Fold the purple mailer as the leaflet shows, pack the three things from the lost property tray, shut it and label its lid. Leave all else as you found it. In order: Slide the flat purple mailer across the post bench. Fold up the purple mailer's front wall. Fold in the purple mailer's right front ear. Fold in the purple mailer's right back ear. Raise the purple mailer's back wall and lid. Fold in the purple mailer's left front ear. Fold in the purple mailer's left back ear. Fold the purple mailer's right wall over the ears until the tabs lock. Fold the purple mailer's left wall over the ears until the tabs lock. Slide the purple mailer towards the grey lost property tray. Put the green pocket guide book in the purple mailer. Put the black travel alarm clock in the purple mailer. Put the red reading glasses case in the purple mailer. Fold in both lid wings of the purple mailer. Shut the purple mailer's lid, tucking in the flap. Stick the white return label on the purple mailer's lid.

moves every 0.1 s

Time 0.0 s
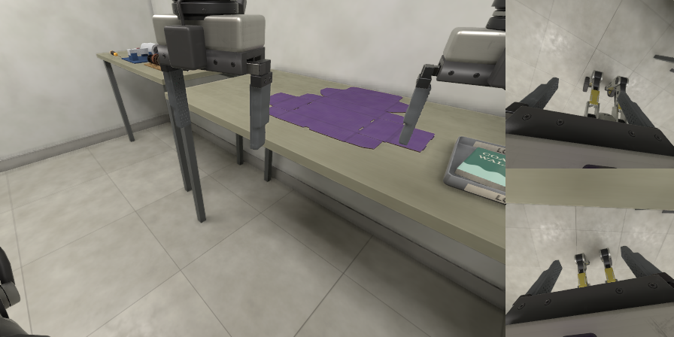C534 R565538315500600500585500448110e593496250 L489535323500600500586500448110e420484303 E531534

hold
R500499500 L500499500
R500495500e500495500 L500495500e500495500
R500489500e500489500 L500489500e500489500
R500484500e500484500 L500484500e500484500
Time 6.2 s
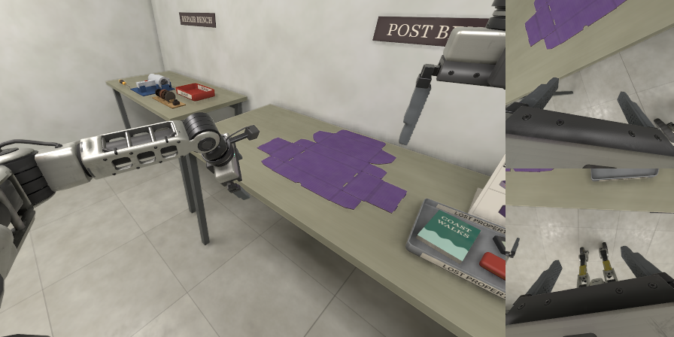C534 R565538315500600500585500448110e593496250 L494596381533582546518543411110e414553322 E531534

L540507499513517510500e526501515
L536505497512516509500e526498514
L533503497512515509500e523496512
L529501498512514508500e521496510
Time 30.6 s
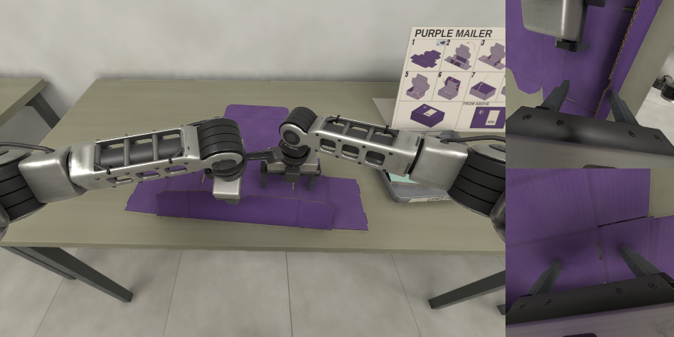C549 R523630345501600508600500493110e580562298 L491613334503594535493535407072e419564298 E500550

L505510499495500501500
L510504480494499501486
L508509469489500501500
L502516470485500500494
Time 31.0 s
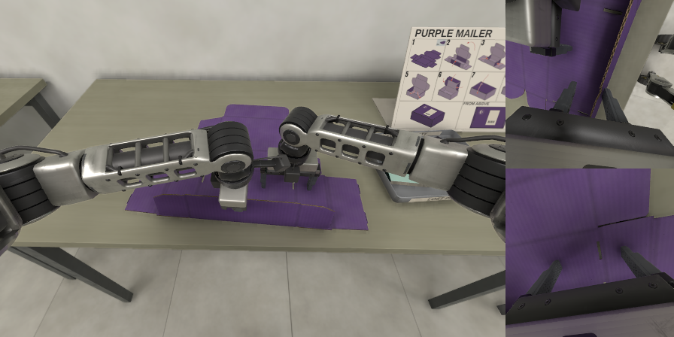C549 R523630345501600508600500493110e580562298 L493616326502598522492522403042e422566298 E500550

L499521478485500496500
L499522486487500492493
L499521490488501491500
L499520492490501491488
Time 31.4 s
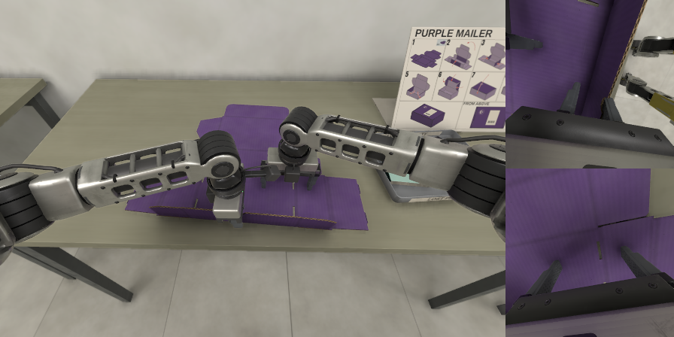C550 R524630345501600508600500493110e580562298 L493625319512599503493504400024e419570294 E500550

L499514495494500491500
L499508499497500493500
L500503501499500496500
hold
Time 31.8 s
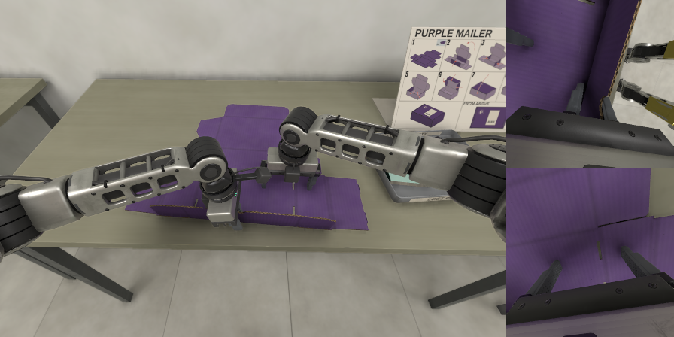C549 R524630345501600508600500493110e580562298 L493628318521598499493500400024e415572291 E500550

hold
L500501501500501500476
hold
hold
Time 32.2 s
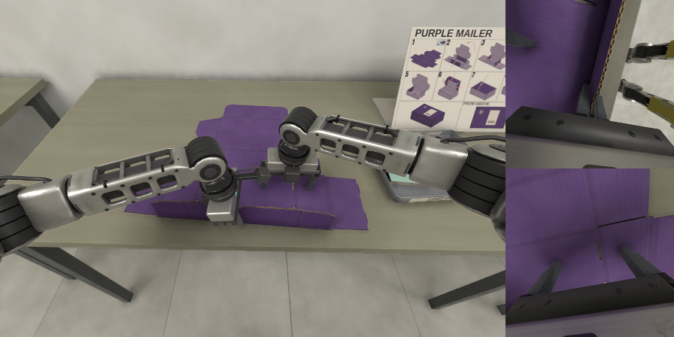C550 R523630344500600508600500493110e580562298 L493628319521598499492501400003e415572290 E500550

L500501498
R502507499 L500500498
R502495499 L500498498
R504483496499501500470e509490502 L500496498
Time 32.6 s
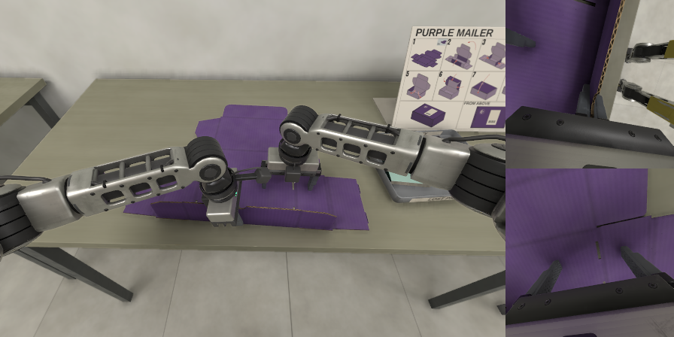C550 R524628344501600507600500493108e580562297 L493627318521598499492501400003e415572290 E500550

R517482486 L500496499
R533493472498500500460 L500498500
R541500466497500501471 L500504500
R541501466496500501467 L500509500
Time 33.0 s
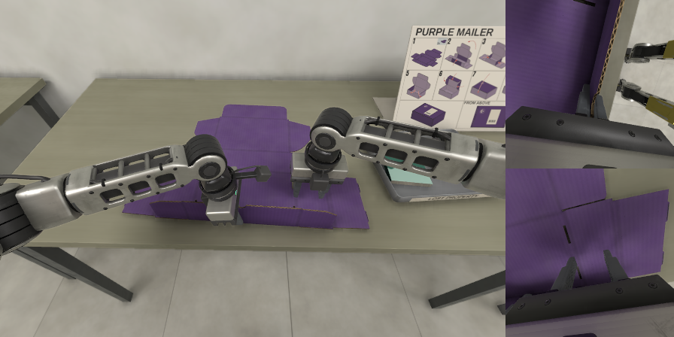C550 R538624332500600504600501493037e594559291 L493627318521598499492501400003e415572290 E500550

R540501465496500500500 L499508500
R538501468497500500500
R524501481498500500500
R508501494
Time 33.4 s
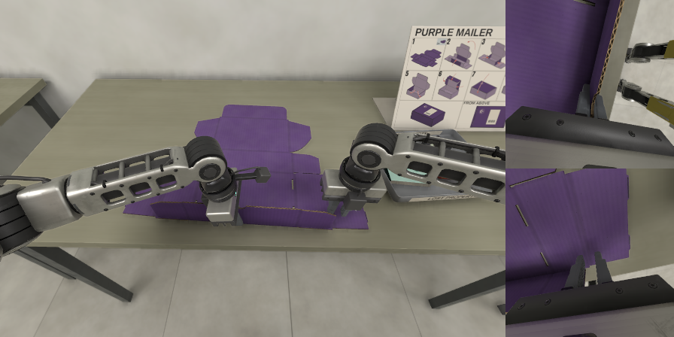C550 R550624321499600501600501493020e608557280 L493627318521598499492501400003e415572290 E500550

hold
hold
hold
R499500501
R499500502
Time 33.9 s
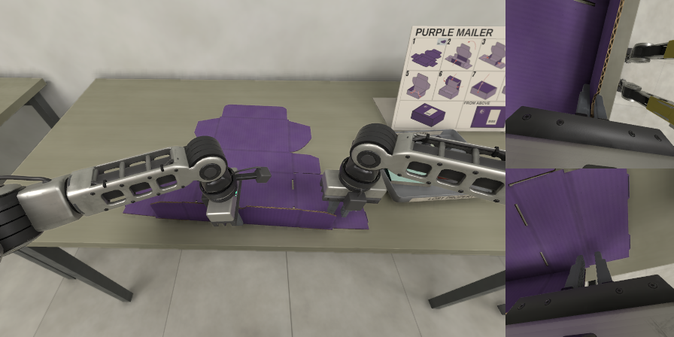C550 R550625321500600500600500493020e608557280 L493627318521598499492501400003e415572290 E500550

R499500502
hold
hold
hold
R503503483500500500480 L499507500
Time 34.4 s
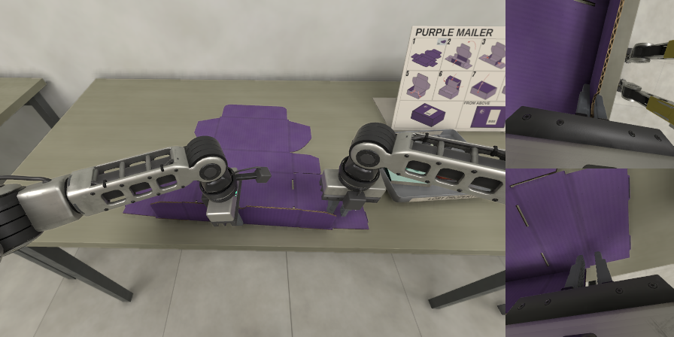C550 R550624321500600501600500493020e608557280 L493627318521598499492501400003e415572290 E500550

R506505467500501500500e514496484 L500508500
R502505467
R493504478 L499509500
R485503492
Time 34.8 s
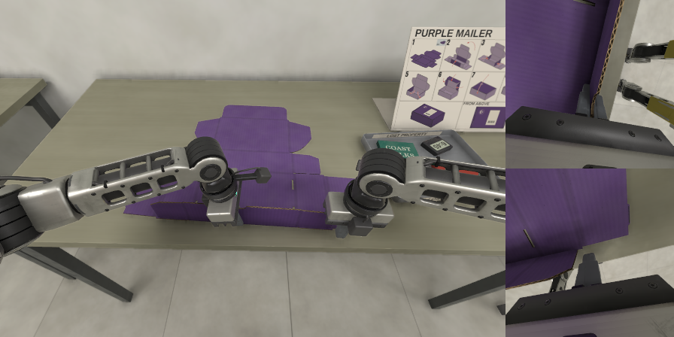C549 R549627309500600501600500492000e612557276 L493628318521598499492501400003e415572291 E500550

R481501506
R485500523
R490500535
R485500536
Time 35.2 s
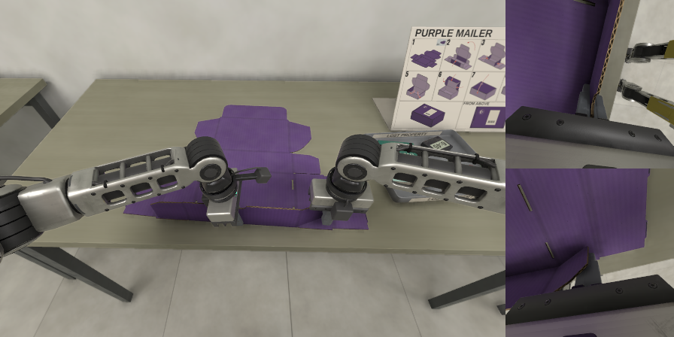C549 R544627317500600500600500492000e606559282 L493628318521598499492501400003e415572291 E500550

R476500532
R467500524
R462500515
R462500503e471504517
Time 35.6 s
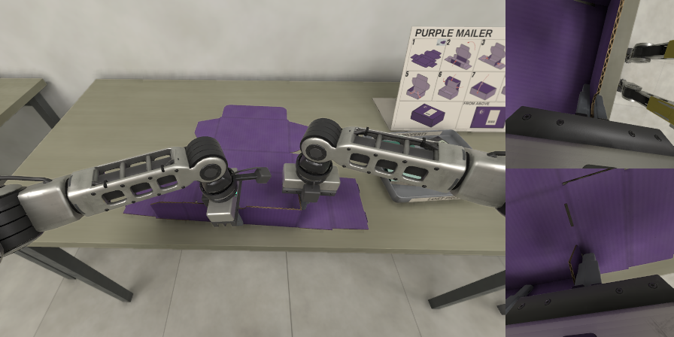C550 R529627327500600500600500492000e592562292 L493628318521598499492501400003e415572290 E500550

R467500493e477503512
R477500485
R488500484
R502499500
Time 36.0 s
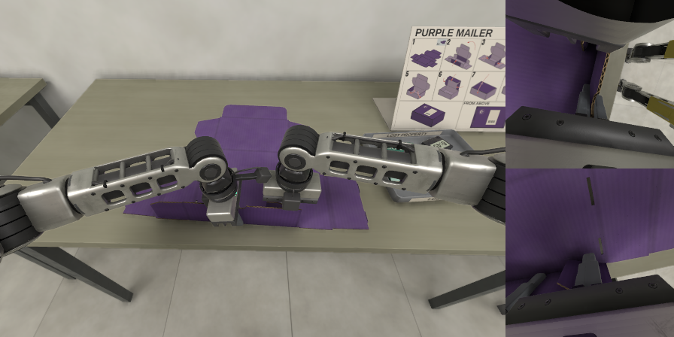C549 R520626322500600501600500492000e586563295 L493628318521598499492501400003e415572291 E500550

R513496519
R526492526
R534490524500500501517
R535490528501500504500
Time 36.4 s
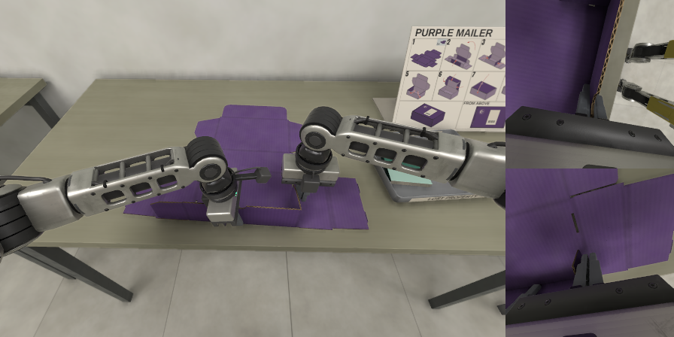C549 R532622332499600501600502492016e591560293 L493628318521598499492501400003e415572291 E500550

R529491534503499508540 L500508500
R523493540505499511526 L500505500
R519494542506499514527 L499501500499499500500
R516495543506500515500e506497497 L499497500499499497500
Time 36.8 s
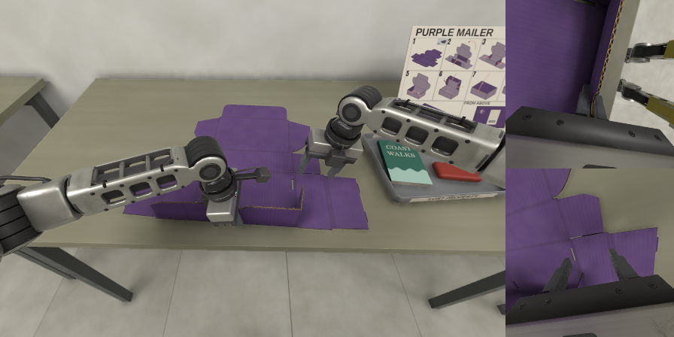C550 R542619349480598508598520494069e598558289 L492627318521598499492500400003e415572290 E500550

R512498541506500515521 L499493500499499495500
R502508536505499515500 L499492500499500493500
R492518529503498515500 L500492500499500493500
R479515518501499509500 L500495500500500495500
